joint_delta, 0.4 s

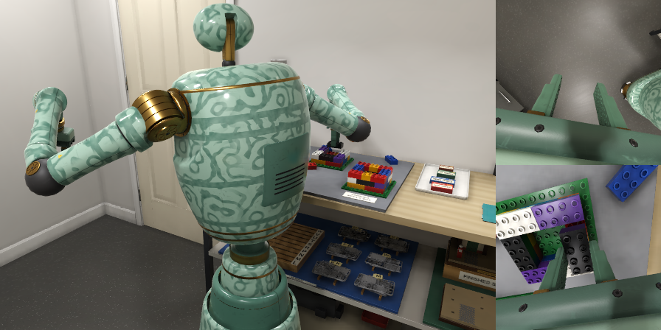R joints -38 45 72 98 115 -141 4, 134 -668 89, -3 0 -100, 24 -97 0, 30. L joints 51 48 -22 106 111 -140 41, 519 356 166, 26 0 -97, -65 -74 -17, 45. Torso joints 308. Base. Camera -722 719 571, 67 -66 -35, -70 -71 -1

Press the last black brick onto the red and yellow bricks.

R514493490494481506487470 B500500500
